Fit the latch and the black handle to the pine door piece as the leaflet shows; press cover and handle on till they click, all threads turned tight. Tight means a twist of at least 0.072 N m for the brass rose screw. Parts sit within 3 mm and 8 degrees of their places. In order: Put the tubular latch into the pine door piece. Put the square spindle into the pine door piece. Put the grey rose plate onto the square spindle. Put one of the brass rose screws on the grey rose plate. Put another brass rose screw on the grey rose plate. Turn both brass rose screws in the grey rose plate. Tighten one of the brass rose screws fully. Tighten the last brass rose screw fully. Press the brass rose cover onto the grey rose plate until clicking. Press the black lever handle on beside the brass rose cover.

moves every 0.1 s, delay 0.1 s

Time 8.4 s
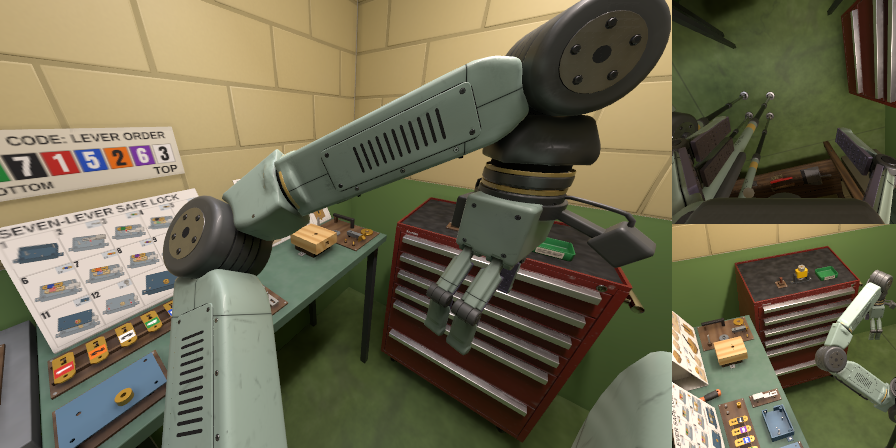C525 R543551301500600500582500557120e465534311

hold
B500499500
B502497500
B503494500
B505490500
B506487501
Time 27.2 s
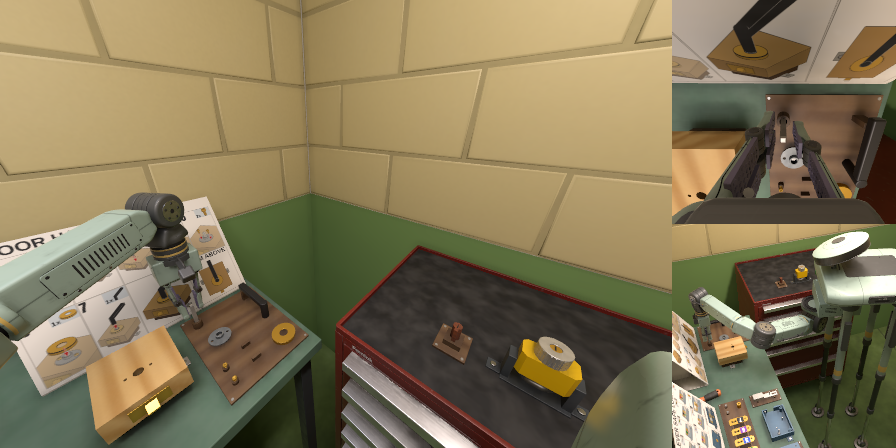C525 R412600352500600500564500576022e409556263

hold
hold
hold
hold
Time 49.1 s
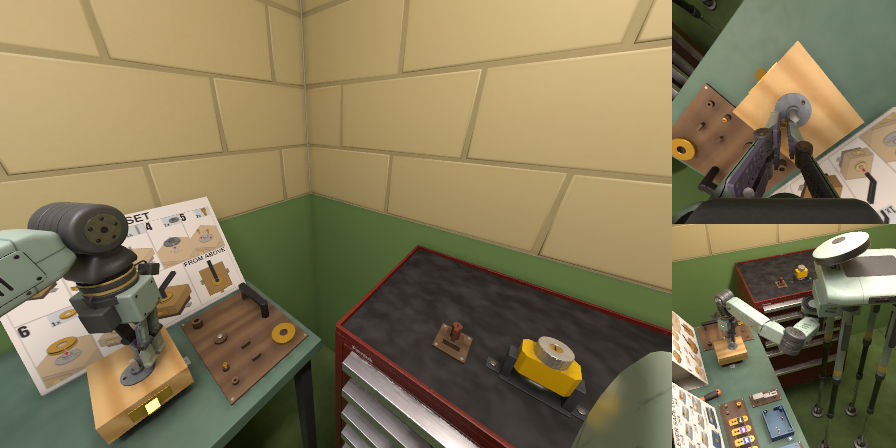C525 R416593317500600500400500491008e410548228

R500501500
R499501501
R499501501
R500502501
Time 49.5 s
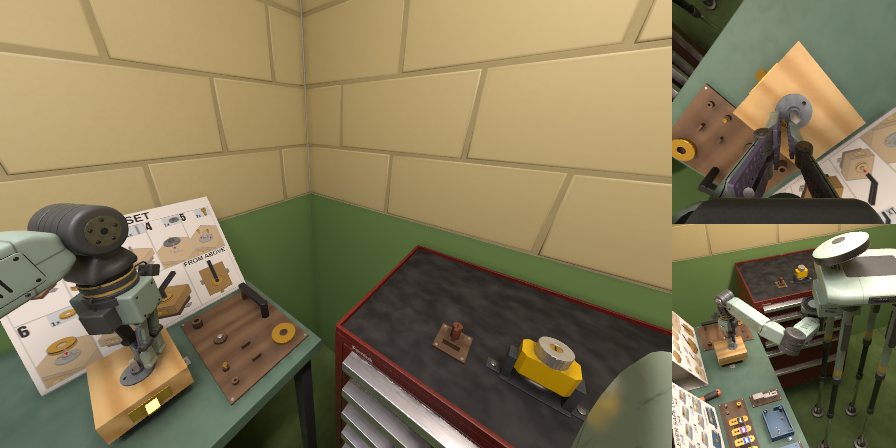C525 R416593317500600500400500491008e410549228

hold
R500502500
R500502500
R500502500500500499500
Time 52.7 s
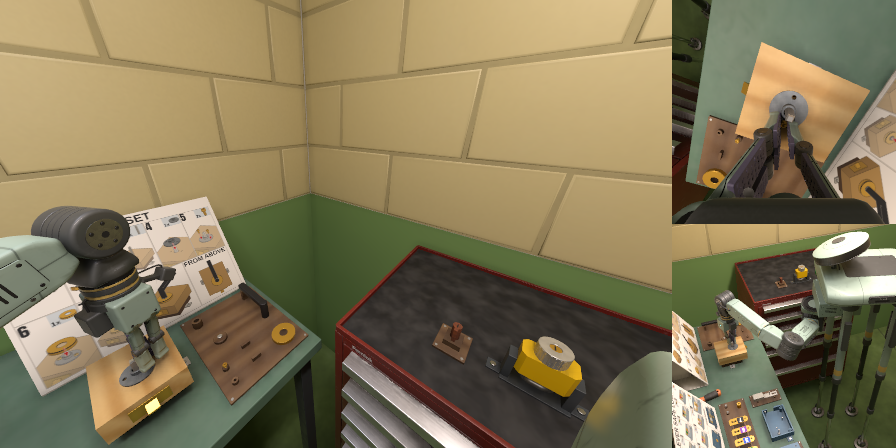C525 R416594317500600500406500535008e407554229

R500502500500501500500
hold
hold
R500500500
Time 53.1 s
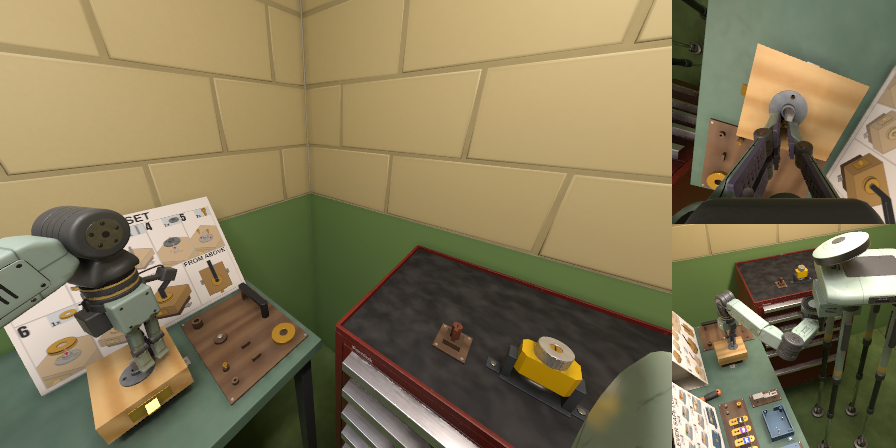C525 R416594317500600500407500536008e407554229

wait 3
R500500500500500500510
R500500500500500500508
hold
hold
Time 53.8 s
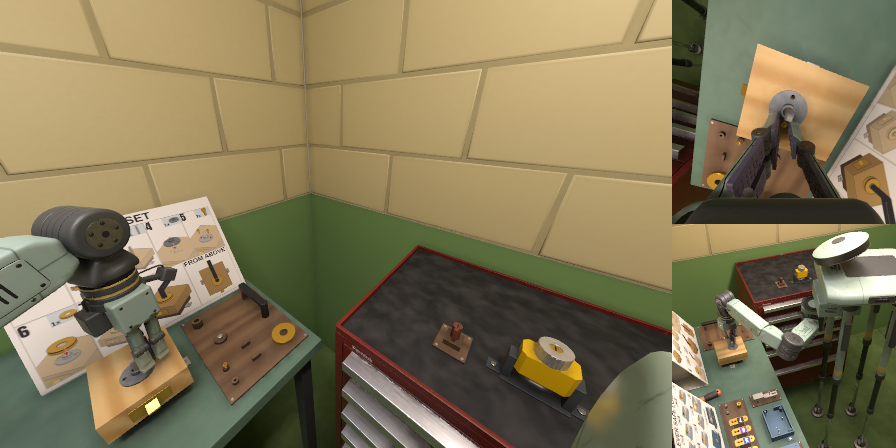C525 R416594317500600500407500536016e407554229

hold
hold
R500491500
R500482500500501500503
R503479501500505500503
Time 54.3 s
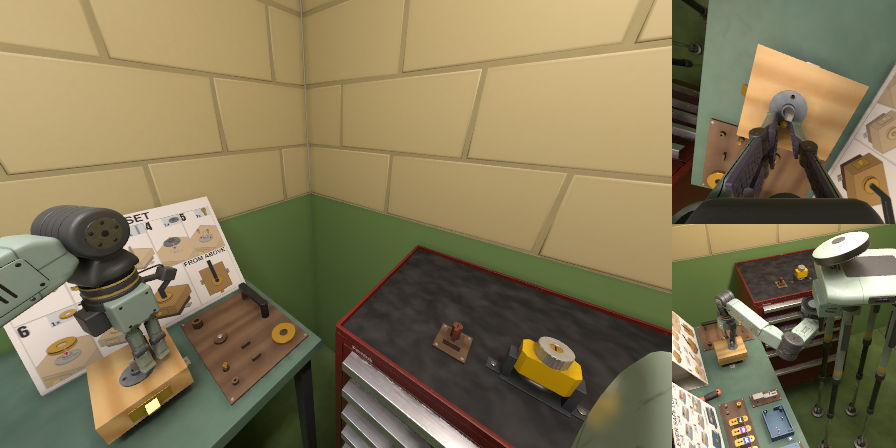C525 R416593316500600500407500536016e407554229

R506482502500510500503
R509489503500520500500
R513496504500530500500
R518499506500538500500e499500509
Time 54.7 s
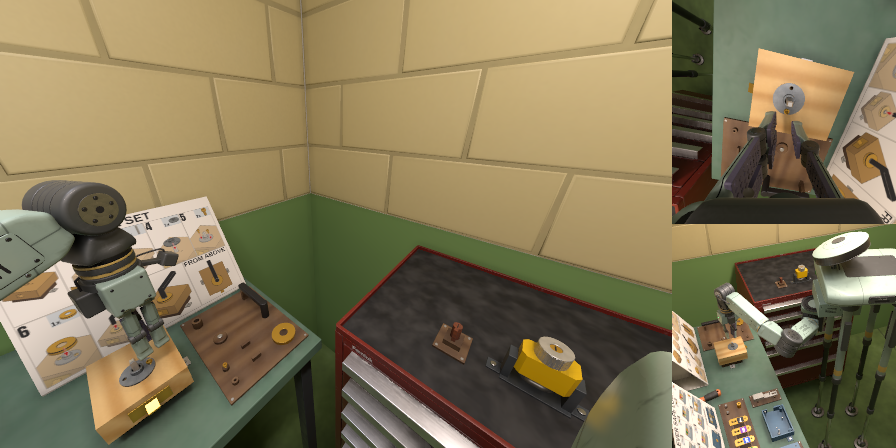C525 R419585318500600500417500556019e407553233

R520500507500543500500e500497509
R521501506500544500500e498504512
R520503506500544500500e500500510
R519504506500544500500e499502510
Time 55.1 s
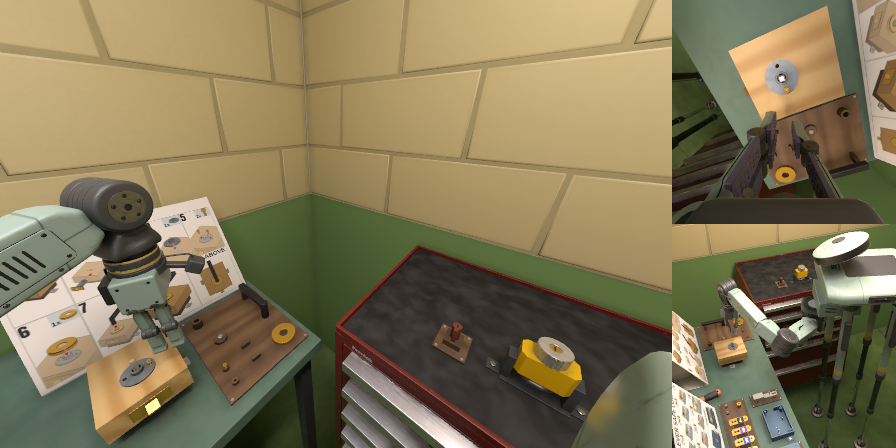C525 R428586320500600500467500594019e407552237

R519504505500543500500e497506512
R518507505500543499500e499502509
R517509505500541499500e499503509
R516513505500537500500e499503508
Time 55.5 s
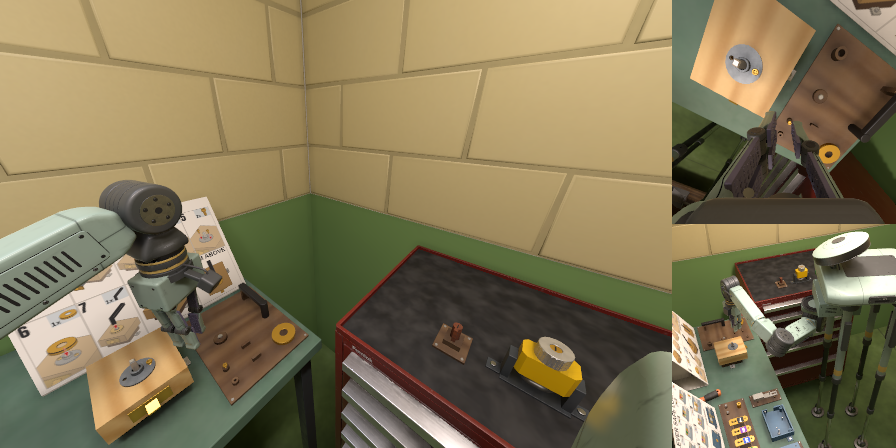C525 R436588323500600500531500595019e407554242

R514519505500532500500e499503506
R510528504500519500500e497508503
R506534503
R503530502
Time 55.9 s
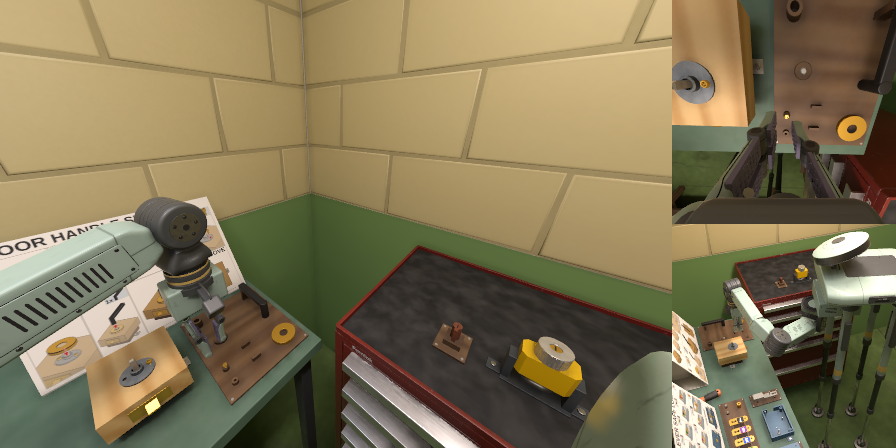C525 R441596324500600500564500577019e406556244

R501520501
R500510500
R500503500
hold
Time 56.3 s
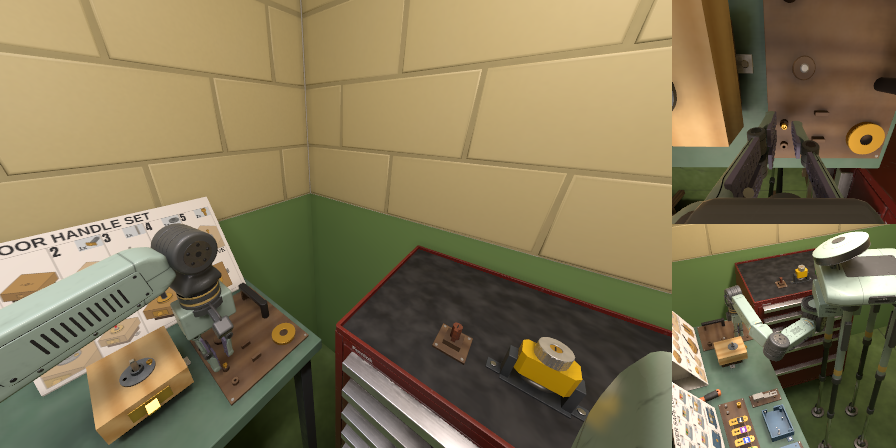C525 R442606325500600500564500577019e404560244

hold
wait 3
R500504500
R500508500
R500510500
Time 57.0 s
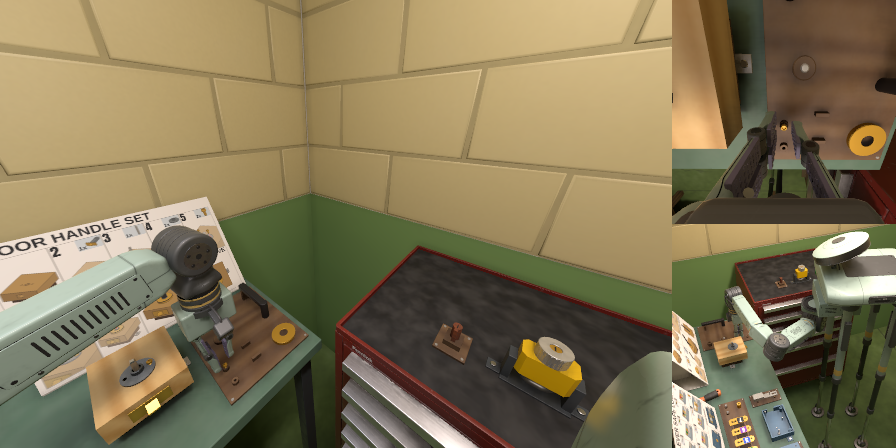C525 R442607325500600500564500577019e404560244

R500508500
R500505500
hold
hold
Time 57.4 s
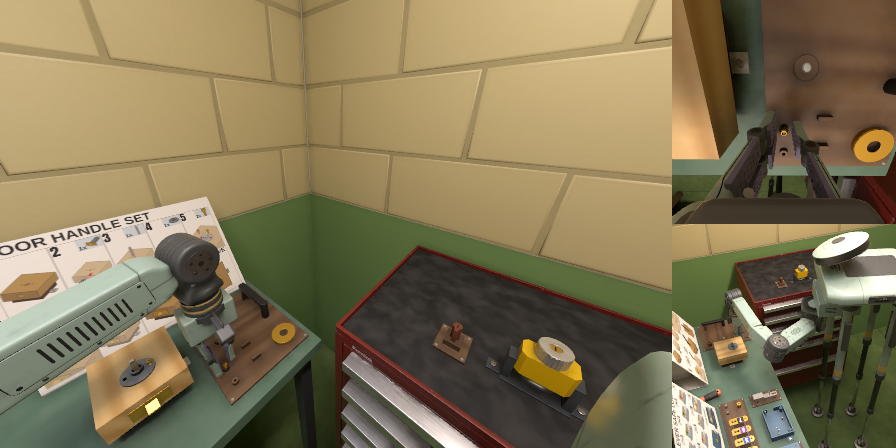C525 R442610325500600500564500577019e404562244

R500500500500500500481
hold
hold
hold
hold
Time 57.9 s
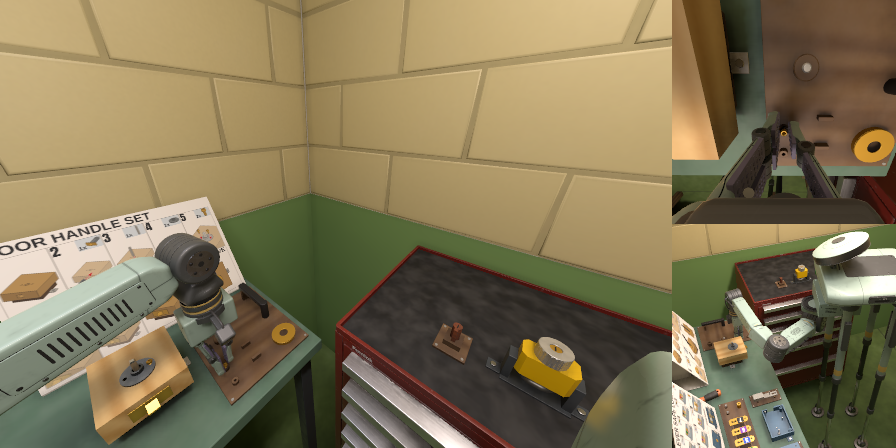C525 R442610325500600500564500577008e404562244

hold
hold
hold
R500493500
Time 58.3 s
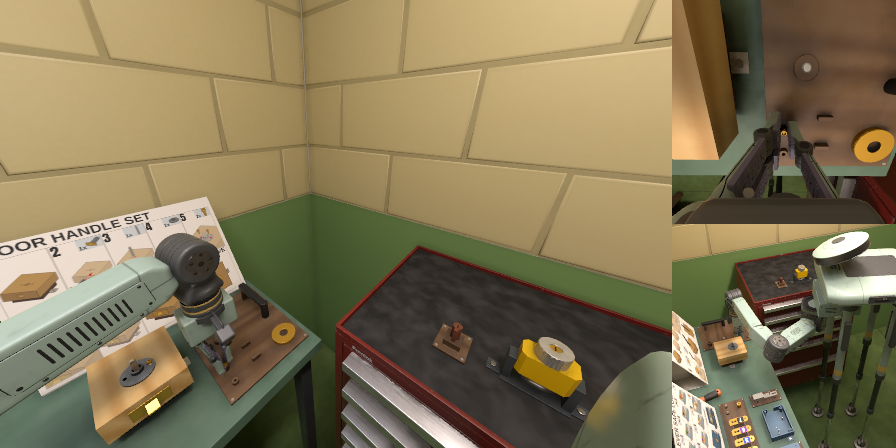C525 R442610325500600500564500577008e404562244

R500486500
R500480500500495500500
R499475499500489500500
R498467499500482500500
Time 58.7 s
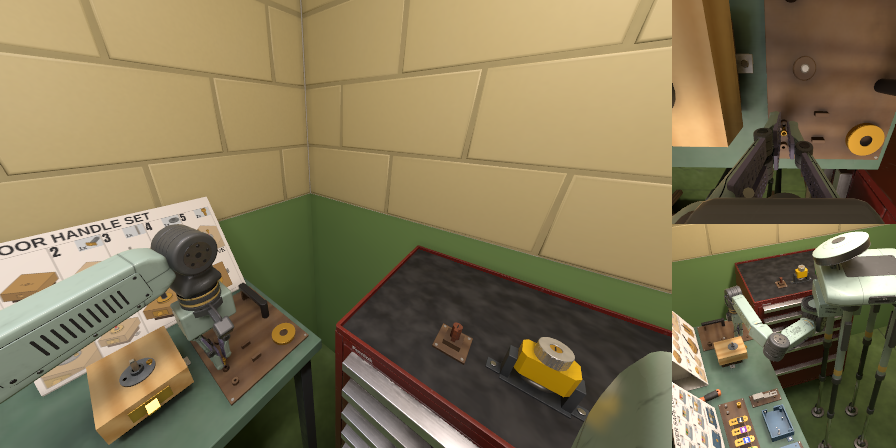C525 R442605325500600500562500579008e405559244

R496460497500475500500
R489463493500470500500
R480471489500468500500
R469482485500468500500e509483473
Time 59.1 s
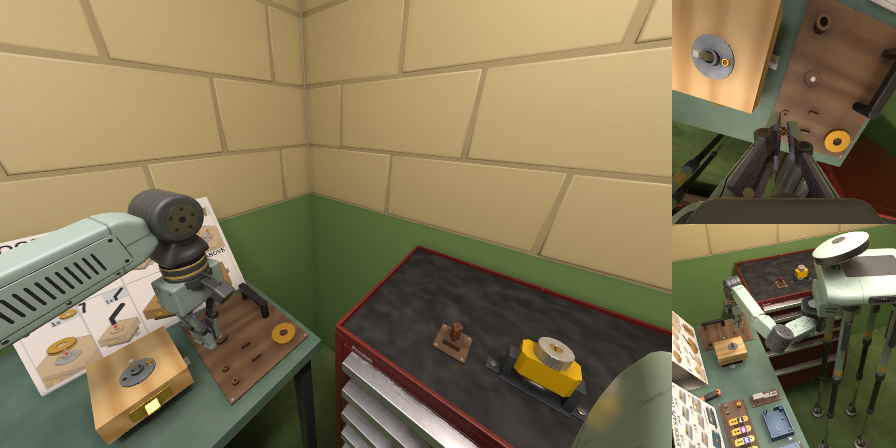C525 R438588323500600500525500597008e409547238

R462492481500470500500e508490470
R457497478500469500500e507494468
R455498478500469500500
R460499480499472500500
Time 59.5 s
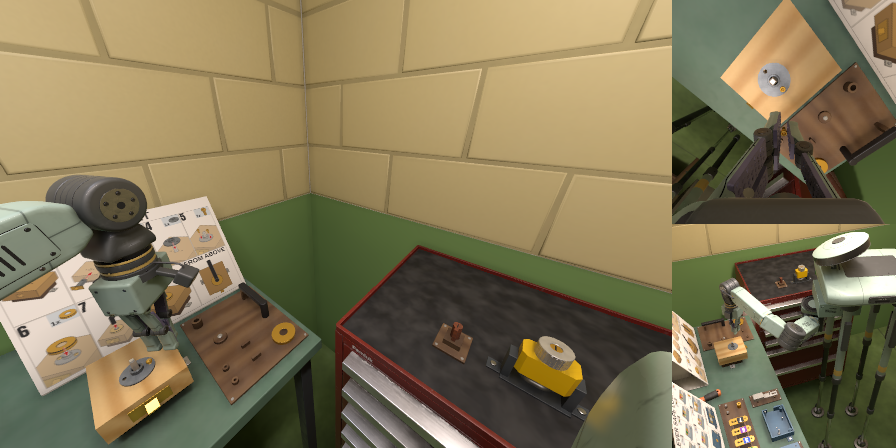C525 R422584314500600501478499598008e413544225

R468500484499478500500
R479506489500486501500
R488512494500492501500
R495514498500496501500
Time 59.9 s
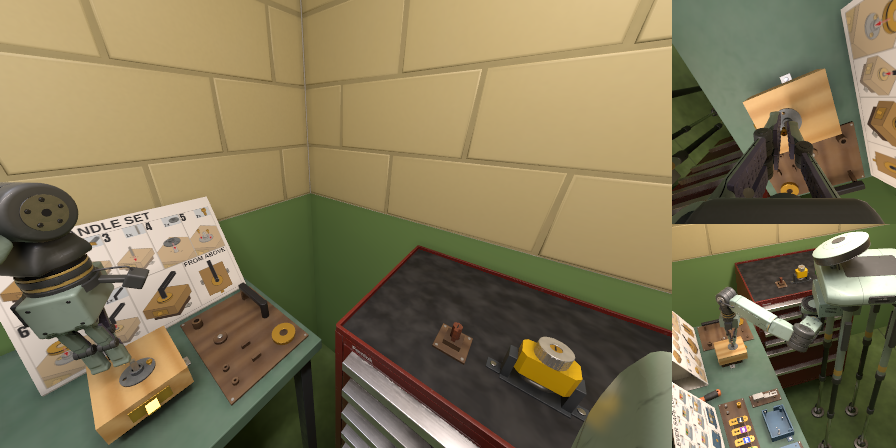C525 R410585308500600500452500588008e414544220

R498514500
R500509500500500500500
R500503500
hold
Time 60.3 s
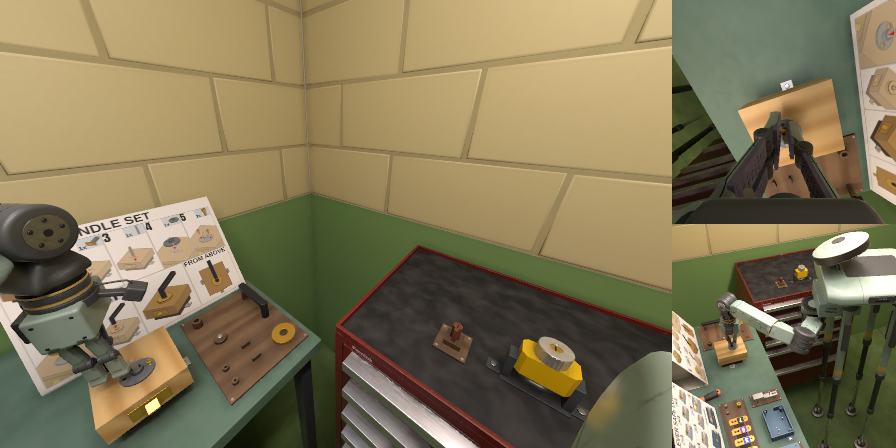C525 R408590308500600500449500586008e413546219

hold
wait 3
R500504499
R499508499
R499508500
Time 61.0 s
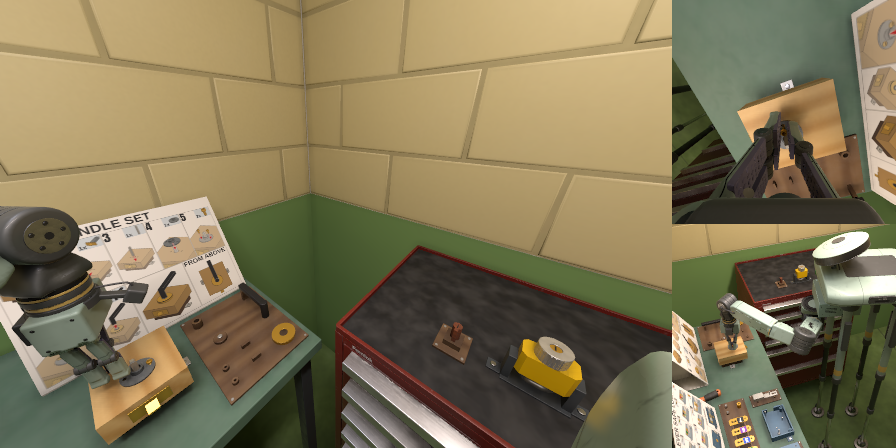C525 R408592308500600500449500586008e413547218

R500506500
R500504500
hold
hold
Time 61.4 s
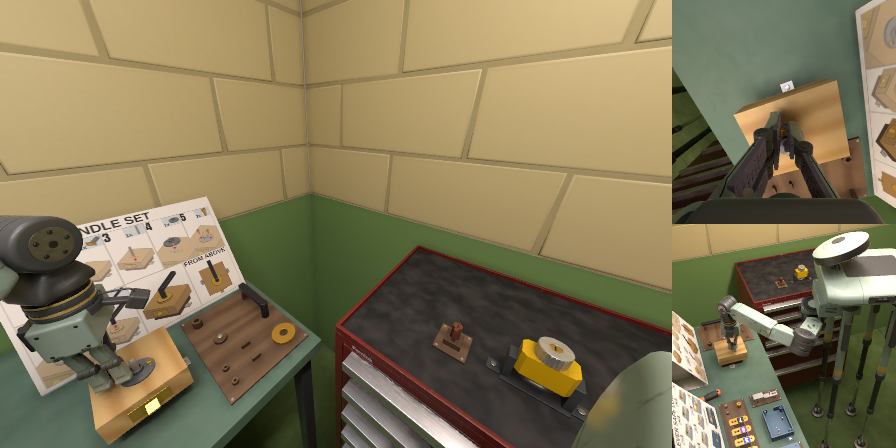C525 R408594308500600500449500586008e412547218

hold
R500501500
R500503500
R500503500500504500500
R499502500500508500500
R499501501500513500500
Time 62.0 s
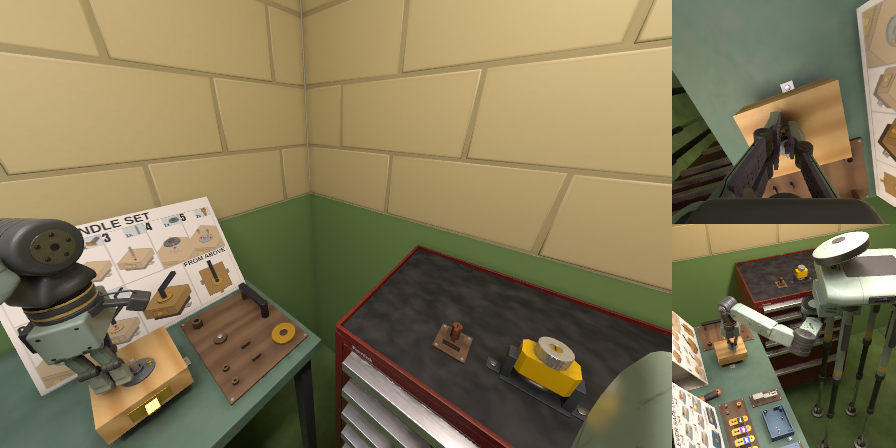C525 R408594308500600500451500587008e412548218

R499501501500518500500
R499501502500520500500
R499501502500519500500
R499501501500516500500
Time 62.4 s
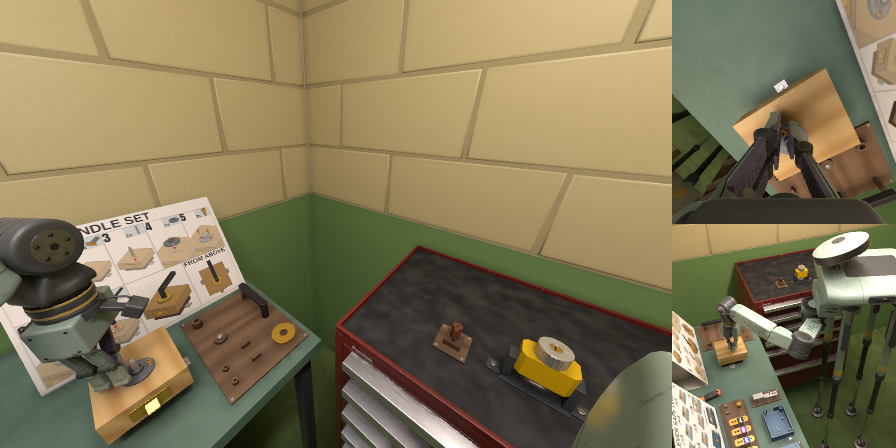C525 R408594308500600500473500596008e410551219

R499501501500512500500
R499501501500507500500
hold
hold
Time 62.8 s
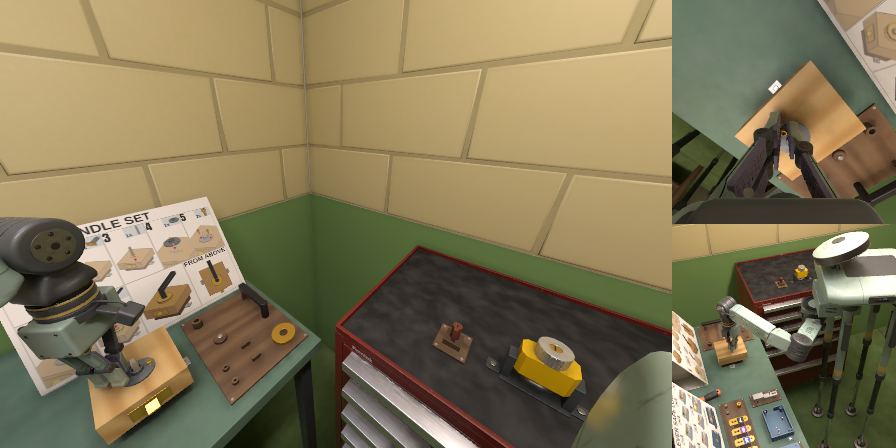C525 R408594308500600500492500600008e409553220

R500500500500500500500
hold
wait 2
R500500500500500500510
R500500500500500500507
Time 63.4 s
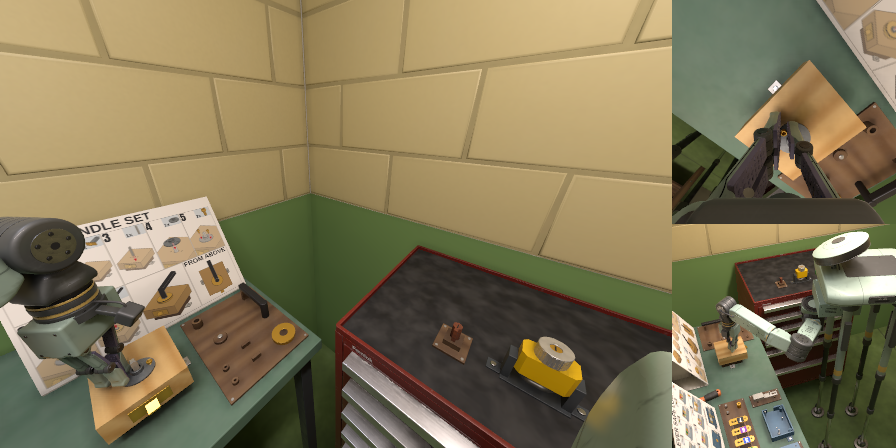C525 R408594308500600500492500600008e409553220

hold
hold
R500500500500500500531
R500499500
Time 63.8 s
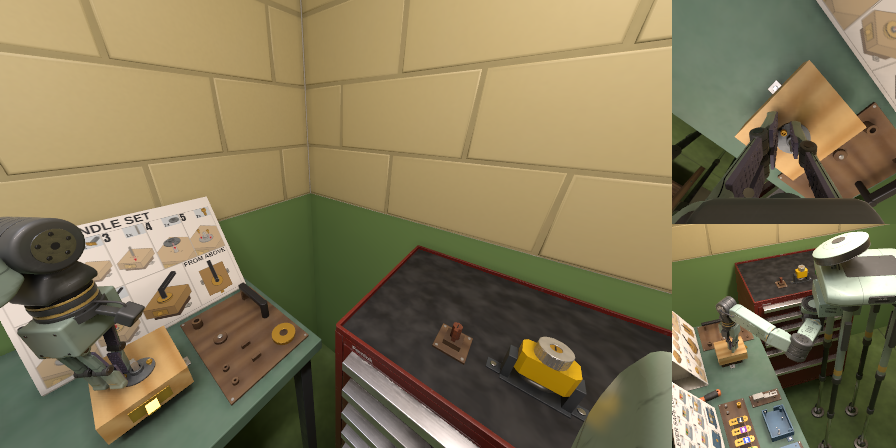C525 R408594308500600500492500600015e409553220

R500497500500499500500
R500496500
R500496500
R505498503500501500500
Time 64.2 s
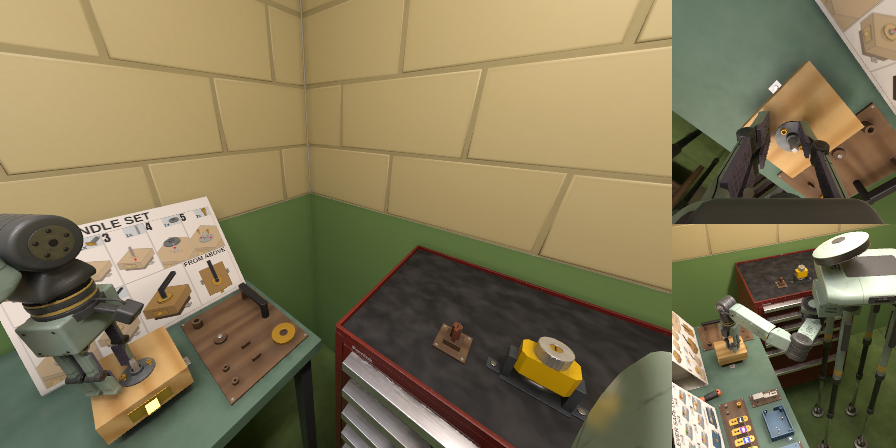C525 R408593308500600500491500600045e410553220

R511499506500503500500
R514500508500504500500
R514500508500503500500
R510502506500502500500
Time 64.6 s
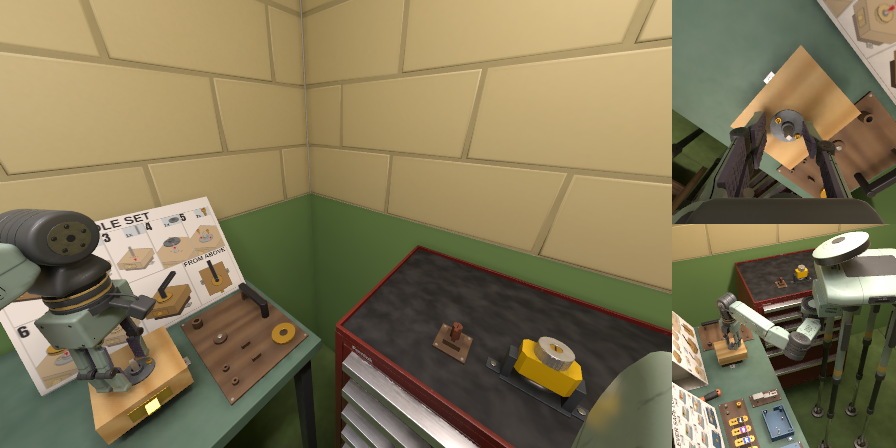C525 R413593311500600500496500600046e409552223

R504505502
R501505500
R500503500500500500500
hold
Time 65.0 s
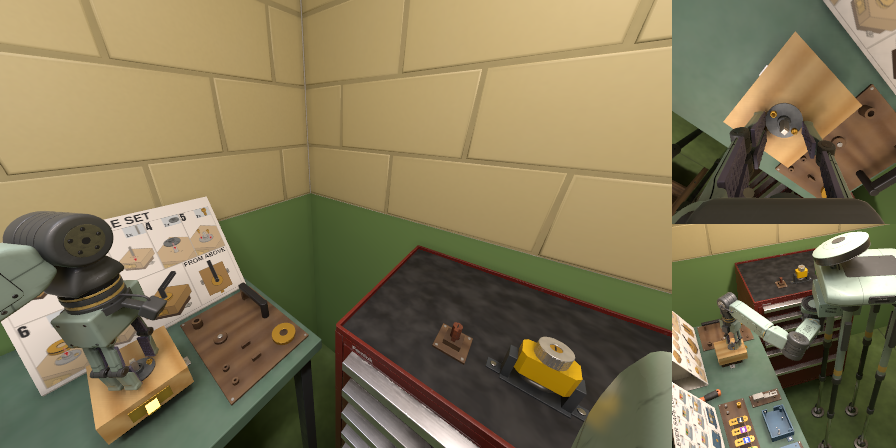C525 R415594312500600500497500600046e409552224

hold
R499500500500500500484
R499500500500501500500
R500500500
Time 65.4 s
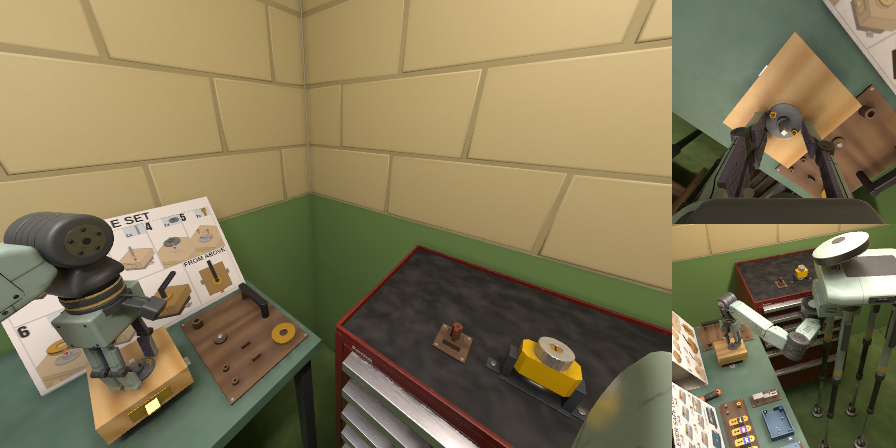C525 R414595312500600500497500600040e409553224

R500500500500499500500
hold
R500500500500502500500
R500500499500520500500
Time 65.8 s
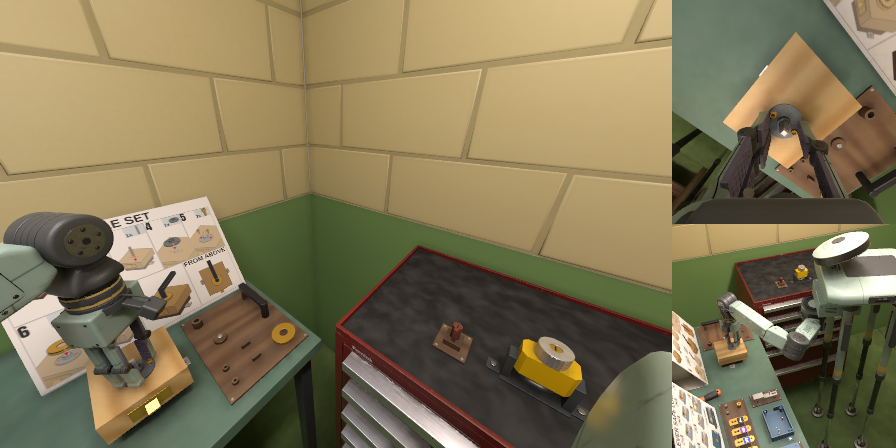C525 R414595312500600500496500600034e409553224

R500500498500539500505
R500500497500547500490e497508500
R500500497500547500490e501499497
R500500498500529500500
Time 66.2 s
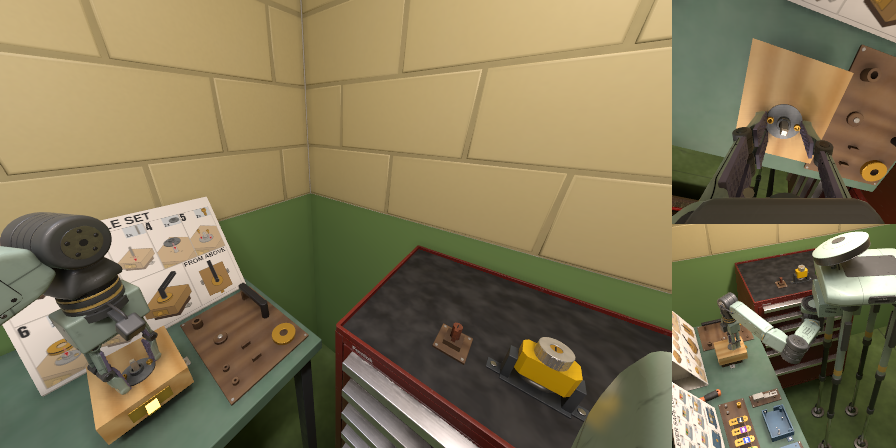C525 R414595311500600500546500589043e407556224

R500500499500508500504
R500500501499483500500
R501500502499464500500
R501500503500455500500
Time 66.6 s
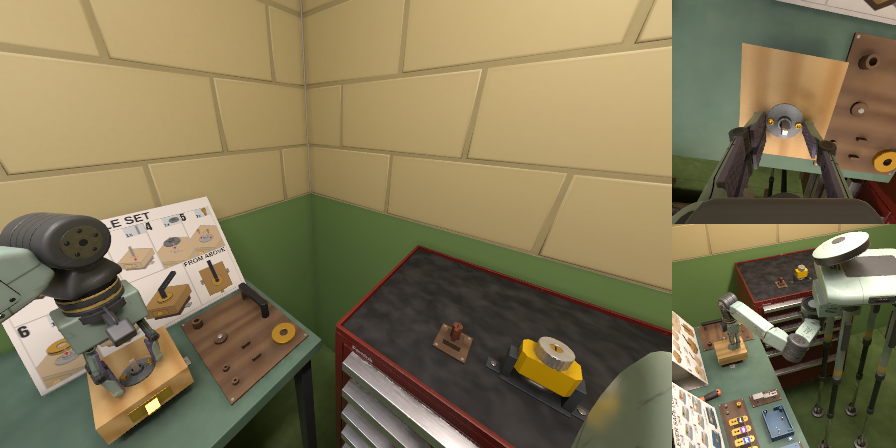C525 R414594311500600499544501590048e408555223

R500500502501457500482
R500500501501474500500
R500500500500492500500
R500500500500499500500
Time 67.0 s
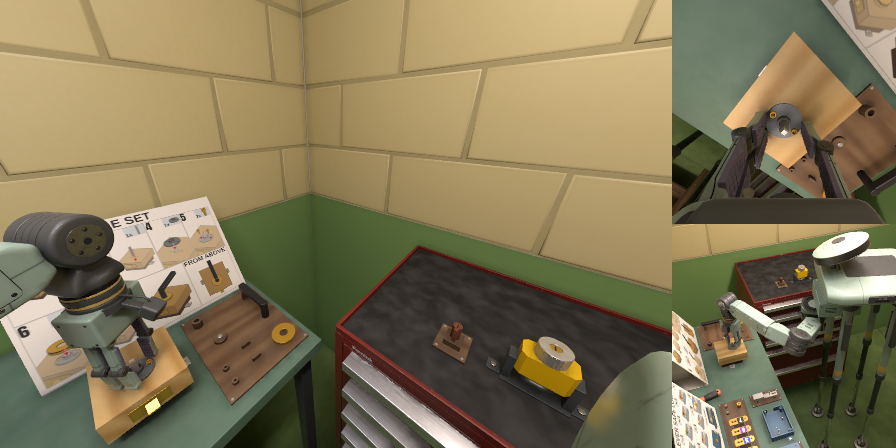C525 R414594312500600500497500600040e411548223

R500500500500502500500
R500500499500519500500
R499500498500538500500e494514501
R499500497500547500500
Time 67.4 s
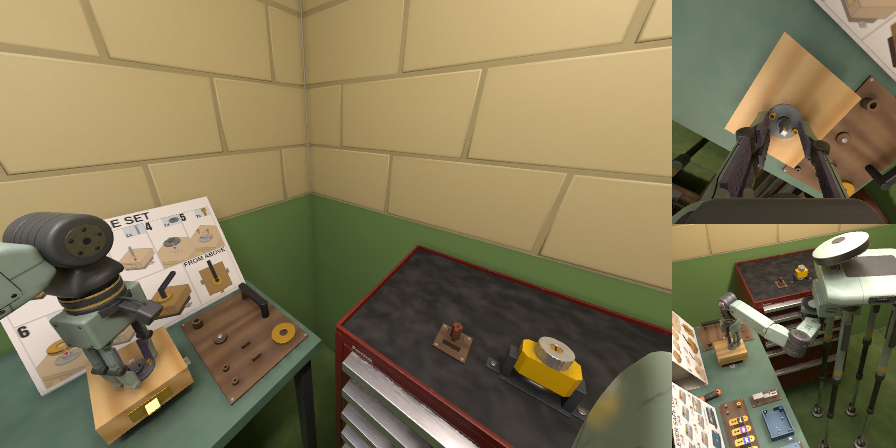C525 R414594312500600500515500599038e410550223

R499500497500546500500
R500500498500529500500
R500500499499507500505
R501500500500483500500
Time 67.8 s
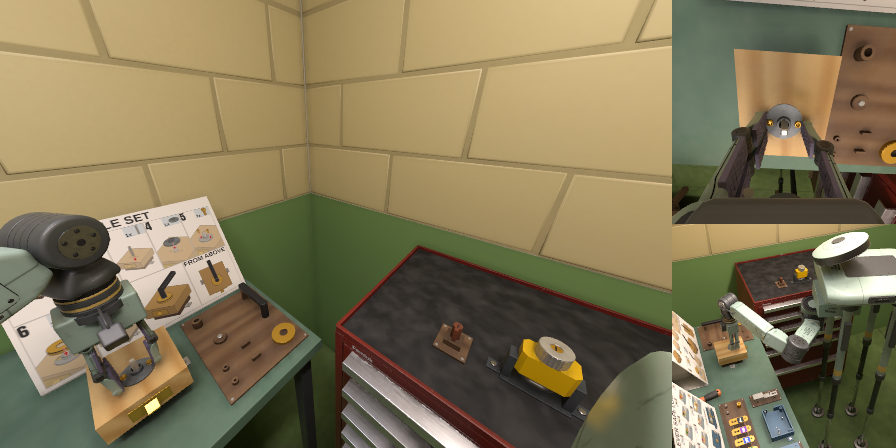C525 R414594311500600500559500580045e408556224

R501500502500464500500
R501500502500456500500
R500500502500457500482e509480498
R500500502500473500500
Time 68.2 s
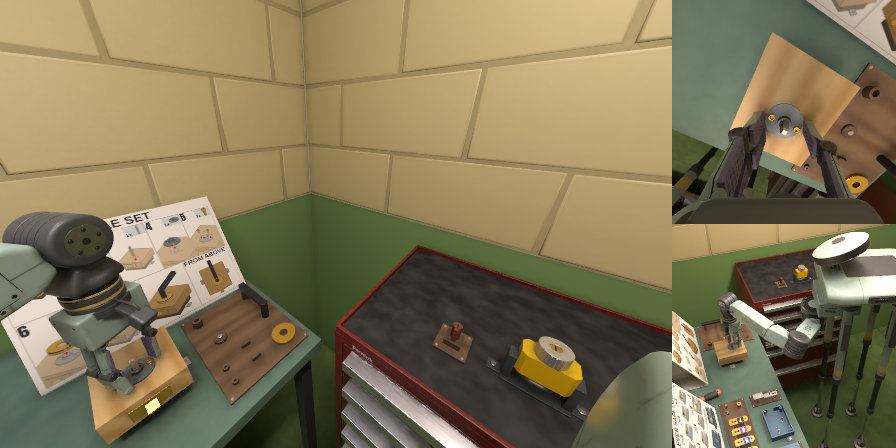C525 R414594312500600500504500600048e411549223

hold
R500500500
R500500499500503500500
R500500499500519500500
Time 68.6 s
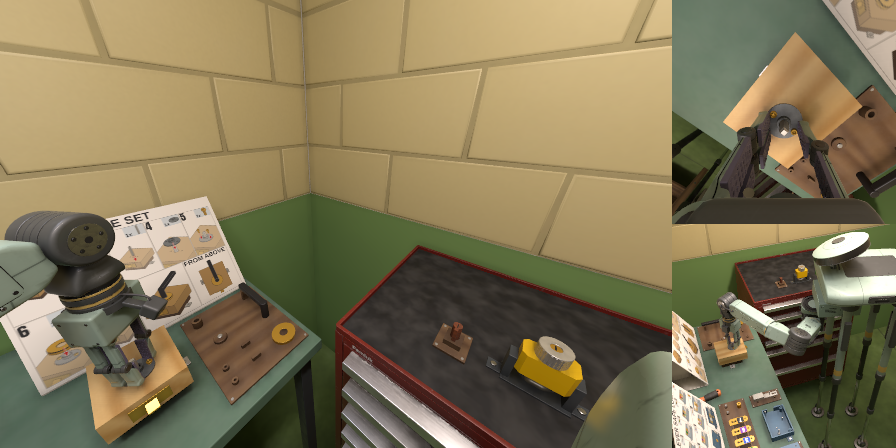C525 R414594312500600500498500600035e411548223

R500500498500538500500
R499500497500548500500
R500500497500546499500
R499500498500529500500e496510501
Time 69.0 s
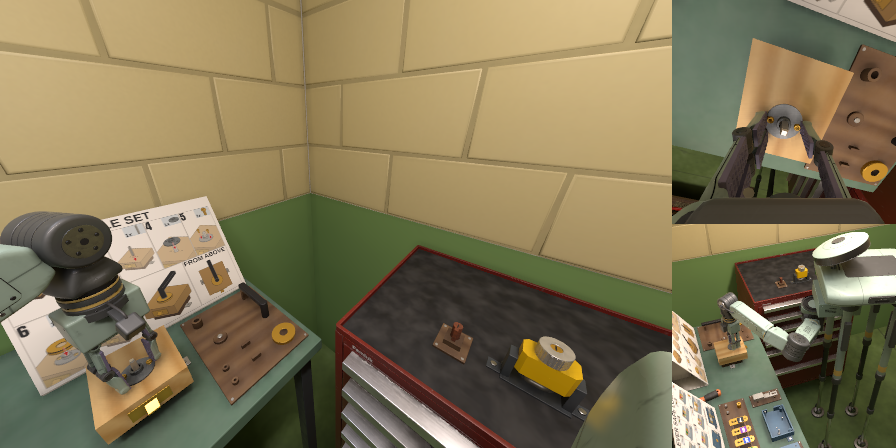C525 R414594311500600500553500585043e408556224

R500500499500508500505
R501500500500483500500
R501500501499464500500
R501500502500455500500
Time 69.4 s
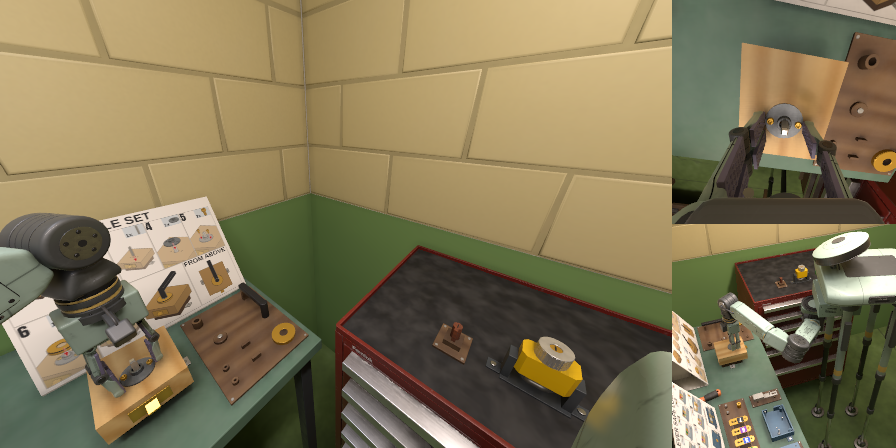C525 R414595311500600500538500593048e409553223

R500500503500456500482
R500500502500474500500
hold
hold
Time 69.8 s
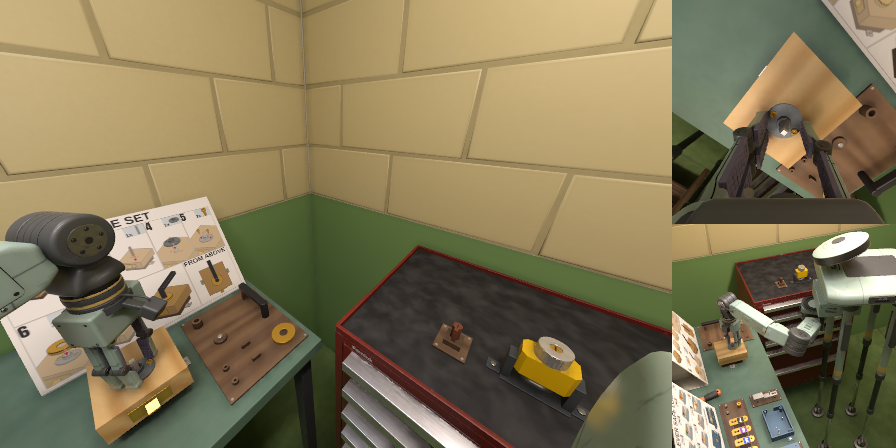C525 R414595312500600499497501600035e411548223

R500500500500502500500
R499500499500519500500e498505499
R499500498500538500500
R500500497500547500500
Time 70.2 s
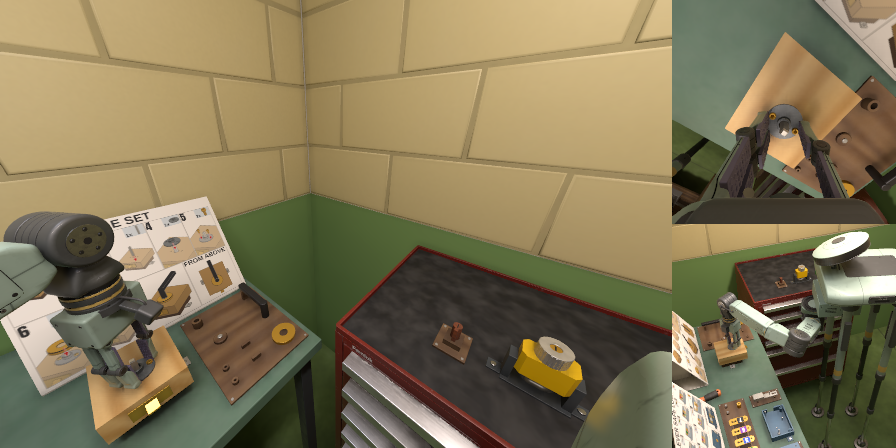C525 R414594312500600500522500597040e410551223

R500500497500547500500
R500500498500530500500
R500500499500511500500
hold
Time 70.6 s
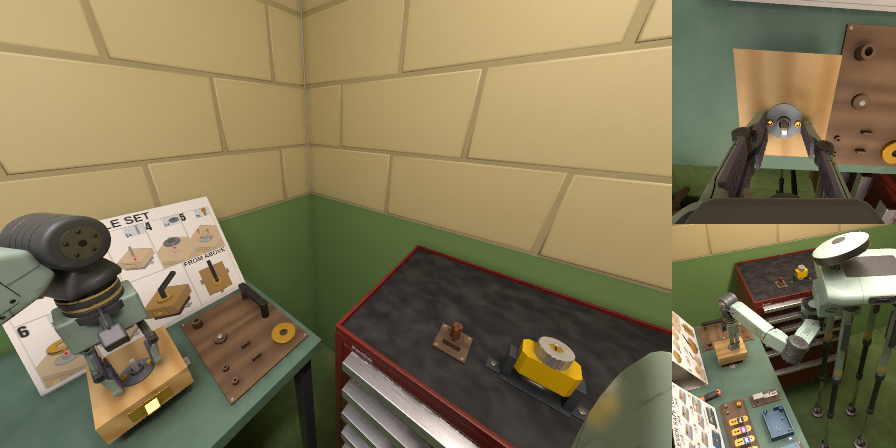C525 R414595311500600500562500579043e407557224

hold
hold
hold
hold
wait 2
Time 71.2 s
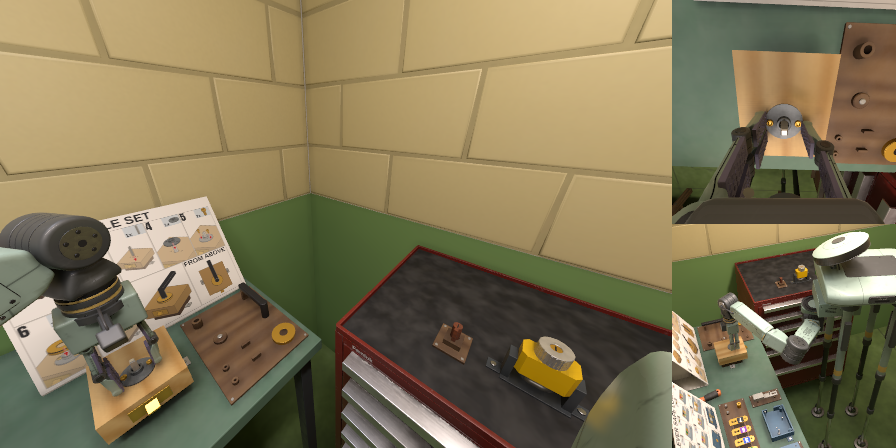C525 R414594311500600500562500578043e407557224

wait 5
R500501500500481500510
R501502501500461500504
R501502502500452500500e509478497
R501500503500457499480
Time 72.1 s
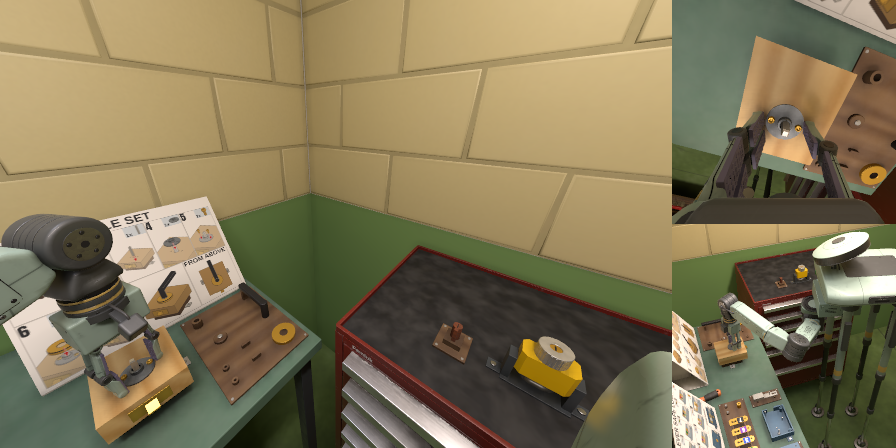C525 R414595311500600500521500598048e410551223

R500500502500473500500
hold
R499500499500499500500
R499500500500503500500
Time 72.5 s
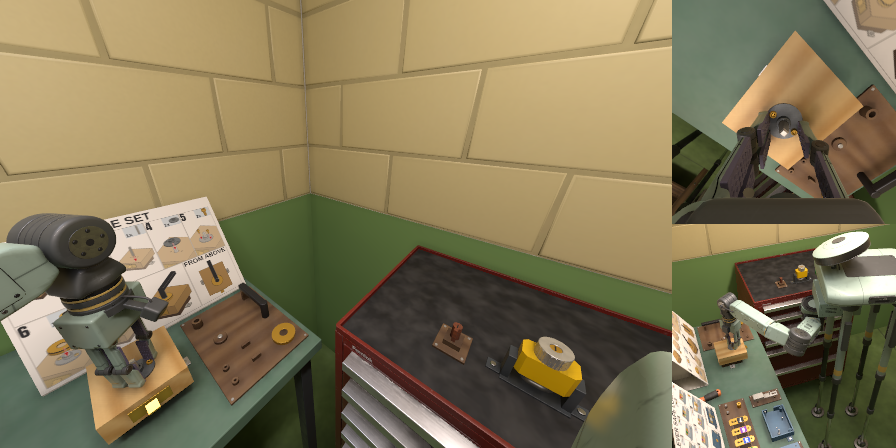C525 R414595312500600500497500600035e411548223

R499500499500519500500
R499500498500538500500
R499500497500548500500
R500500497500547500500
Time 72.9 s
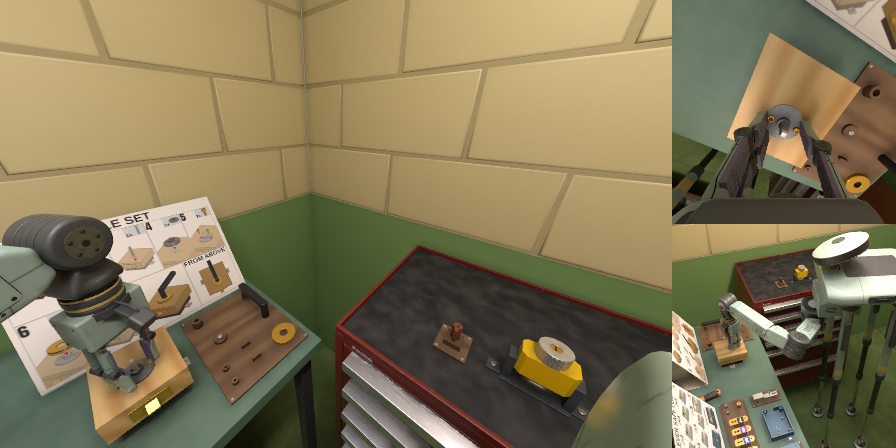C525 R414595311500600500539500592042e408554223

R500500498500529500500
R500500499500508500504
R501500500500484500500e504490498
R501500501500465500500
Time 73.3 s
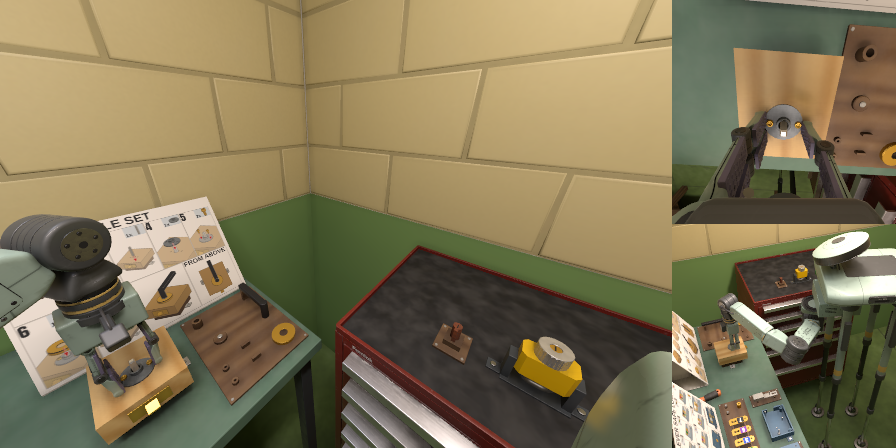C525 R414595311500600500552500586048e408555223

R501500502500455500500
R501500503500457499482
R500500502500473500500
hold
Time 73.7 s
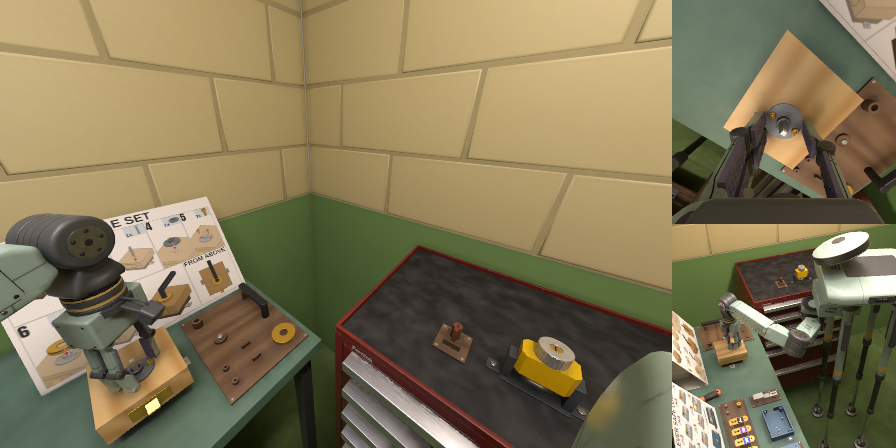C525 R414595312500600500498500600040e411549223

R499500500500499500500
R499500500500502500500
R499500499500519500500
R499500498500539500500
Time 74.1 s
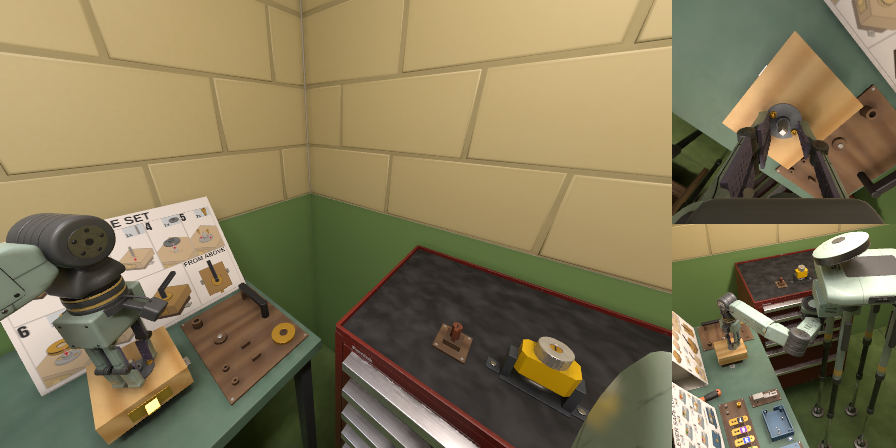C525 R414595312500600499507501600037e410550223

R500500497500547500500e492519501
R500501497500546500500
R500501498500530499500
R500501499500507499504
